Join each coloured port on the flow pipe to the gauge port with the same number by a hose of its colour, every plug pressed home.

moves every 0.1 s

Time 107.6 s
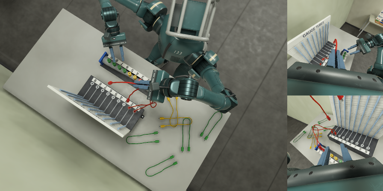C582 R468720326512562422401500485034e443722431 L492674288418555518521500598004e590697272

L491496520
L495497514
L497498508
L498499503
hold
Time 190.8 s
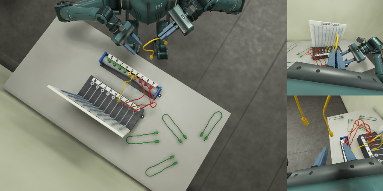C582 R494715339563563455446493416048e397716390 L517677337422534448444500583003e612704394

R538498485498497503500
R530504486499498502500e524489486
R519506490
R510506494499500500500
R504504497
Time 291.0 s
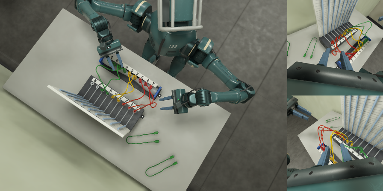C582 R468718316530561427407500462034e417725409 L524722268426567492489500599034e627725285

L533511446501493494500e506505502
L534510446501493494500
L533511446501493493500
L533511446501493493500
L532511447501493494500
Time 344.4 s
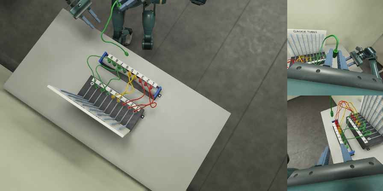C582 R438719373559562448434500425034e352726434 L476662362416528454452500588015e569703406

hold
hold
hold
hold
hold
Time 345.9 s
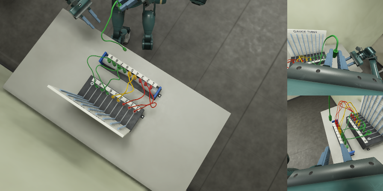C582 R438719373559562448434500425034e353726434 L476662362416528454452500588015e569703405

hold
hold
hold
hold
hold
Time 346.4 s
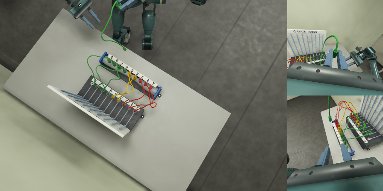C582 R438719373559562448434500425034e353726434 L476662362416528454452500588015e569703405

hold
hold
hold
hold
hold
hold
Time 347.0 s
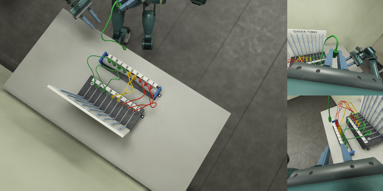C582 R438719373559562448434500425034e353726434 L476662362416528454452500588015e569703405

hold
hold
R505500496501500499500
R511499491502501499514
R520499484503502498500
R527498478503502496500
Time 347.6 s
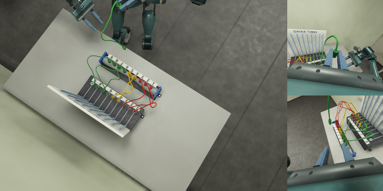C582 R443718369559562449433503426045e356724430 L476662362416528454452500588015e569703405

R534498472504502495500
R538498469505503495500
R539499469505503495500
R536501471504503495500
R531505475503502496500
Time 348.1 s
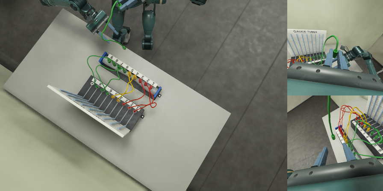C582 R463718353562561451430515430048e371719414 L476662362416528454452500588015e569703405

R525508480502501498500e520496486
R516508487501501499500
R509506494
R504504497
R501501499
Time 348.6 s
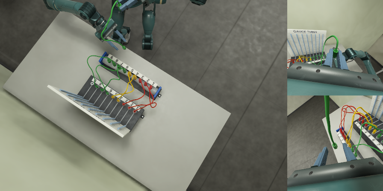C582 R471721347563561452430518431048e378718409 L476662362416528454452500588015e569703405

hold
R499500500500500500486
R500500500
hold
hold
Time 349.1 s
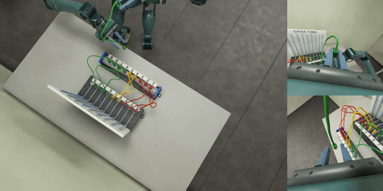C582 R471721347563561452430518431034e378718409 L476662362416528454452500588015e569703405

hold
hold
R502502499
R504504498
R507507496
R509508495
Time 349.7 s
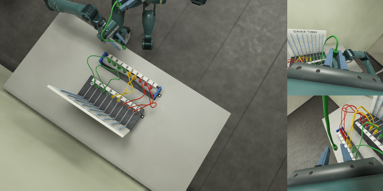C582 R473724345563561452430518431034e379719408 L476662362416528454452500588015e569703405

R508507496
R505505497
hold
hold
R500500500500500500466
hold
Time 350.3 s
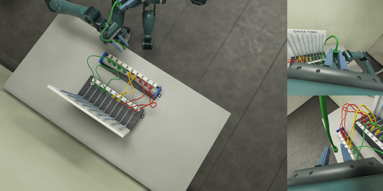C582 R475725344563561452430518431033e380719407 L476662362416528454452500588015e569703405

hold
hold
hold
hold
hold
hold
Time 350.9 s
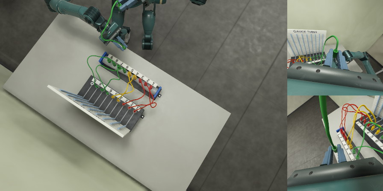C582 R475725344563561452430518431015e380720407 L476662362416528454452500588015e569703405

R495501500 L499504500
R490503499500499500500 L498510499
R481505498 L495519498500499500500
R473507496499498501500 L493528498
R463510495498498501500 L491537498500498500500
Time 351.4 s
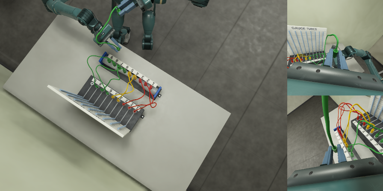C582 R465728343564561452431517429015e375723409 L474672361416528453451500587015e572706405

R457512495498498502500 L490544497500498500500
R452514494498497502500 L488549497500498500500
R451514494498497502500 L488550497500498500500
R449514494497497502500 L488551497500498500500e509510500
R450514494497497502500 L489550497499498500500
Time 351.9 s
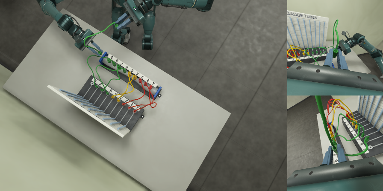C582 R439735340564560453435511425015e361734417 L467699359418527449447500585015e579714404

R451514493498498502500 L489550497499498500500
R452516492498498502500 L488553496500498500500
R457517490498497502500 L488554496500498500500
R463521486498497502500 L488555497500498500500e496516487
R472525480498498502500e499509499 L489557497500498500500e494521484
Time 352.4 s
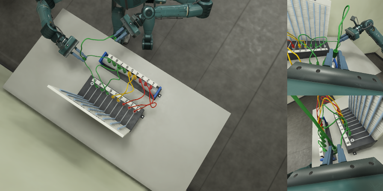C582 R415745335565561454438506421015e355742424 L461728357420527446444501583015e579721399

R479529475498498502500e504508493 L488558497500498500500e492530479
R487531470497497502500 L489557496e490537478
R493533468497498502500 L489555496500498500500e489537480
R497529472498499502500 L491547497e490533485
R498523478499499502500 L493537499499499500500e491530489
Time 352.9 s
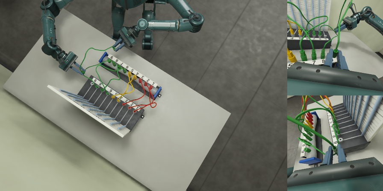C582 R410761320565561455442501419015e360747416 L455757356422527444442500581015e573739389

R498515486499499501500 L496524499e496520494
R499508492 L497513499e497510497
R499504496 L499506499
R500502498 L500503500
L500502500
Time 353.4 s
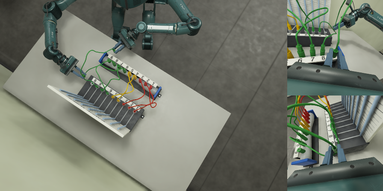C582 R410765316565561455443500418015e362749413 L454763355422527443441501581015e572745387

R500500499
hold
hold
hold
R502500498 L503499502
R505501495 L507498505
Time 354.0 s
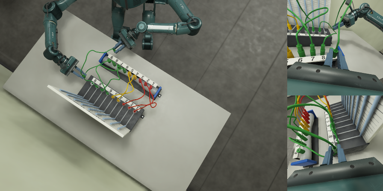C582 R410765315565561455443501418015e363749413 L455763356422527443441501581015e572746387

R510501491 L508498505
R513502487 L506498504
R516502484499500500500 L504499503
R517502484 L503499502
R514503487
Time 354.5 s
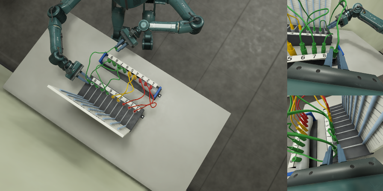C582 R418766308565561455443500418015e370749406 L457762358422527443441501581015e575745389

R510505491
R505506495
R502506498
R500507499500500501500
R500509500
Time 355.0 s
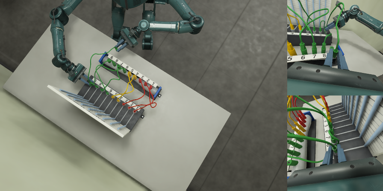C582 R420769306565561454443499418015e373750404 L457762358422527443441501581015e575745389

R500512500
R500516500501500501500
R500521499503500502500
R500524499503500503500
R500526499
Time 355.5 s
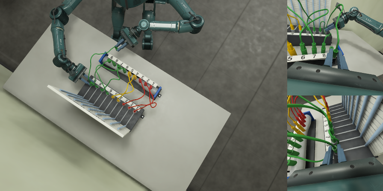C582 R420770306565560453442498418015e372751404 L458762358422526443441501581015e575745389

R500527499
R500526498
R500524499504500503500
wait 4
L499502497
L499503496
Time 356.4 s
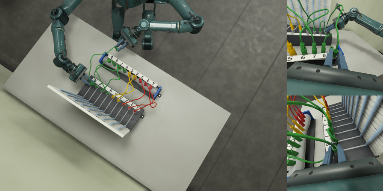C582 R420771306565560453442498418015e372752404 L457762358422526443441501581015e575745389

hold
hold
L500501498
hold
R500525499
R500527499
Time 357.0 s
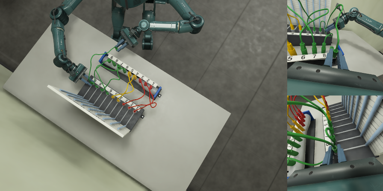C582 R420771306565560453442498418015e372752404 L458762358422526443441501581015e575746389

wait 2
R500522499
R500514499503499502500
R500506500502500501500
R500499500
R500497500501500500500
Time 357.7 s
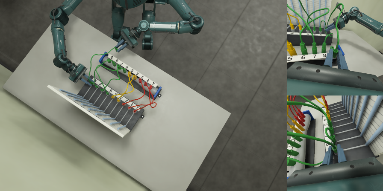C582 R420771306564561454442499418015e372751404 L457763357422527443441501581015e575746389

hold
hold
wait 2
R500495500 L500500502
R500494500 L501500503
hold
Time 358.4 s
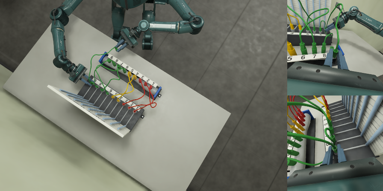C582 R420771306564562455443500418015e373751404 L457762358422527443441501581015e576745389

hold
hold
R500495500 L497500498
R500497500 L493501494
L487502488e485501491
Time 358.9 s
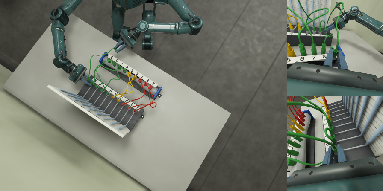C582 R420771306564562455443500418015e373751404 L455763356422527443441501581015e574746388

L482503483e482500489
L478504480500500501500e479501488
L478504480
L482504483
L487505488
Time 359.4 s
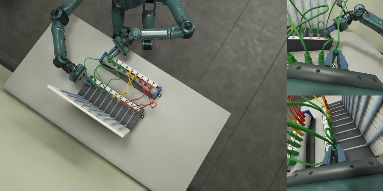C582 R420771306564562455443500418015e373751404 L445765346422526443441500581015e563747382

L493506494
L498506498
L500508501
L501509501
L500512501501500499500
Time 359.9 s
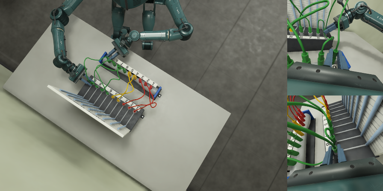C582 R420771306564562455443500418015e373751404 L443768345422525443441501581015e561750381

Re498500500 L500517500e498514499
L500523501503500497500e499515500
R500497500 L500524502
L500524501504500496500
L500524501
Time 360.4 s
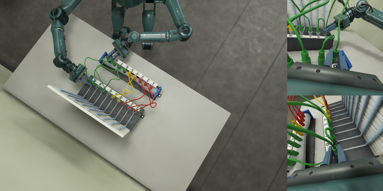C582 R420771306564562454442499418015e372750404 L443770344422524443441501581015e561755382

L500525501
hold
hold
L499527501
L499528500505500495500e495508499
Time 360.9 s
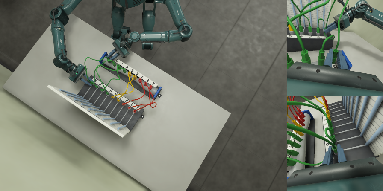C582 R420771306564562454442499418015e372751404 L443770344421523443441502581015e561756382

L499529500e495508499
L499528500e495506499
L499521500505500496500e498507500
L500513500
L500506500504499498500
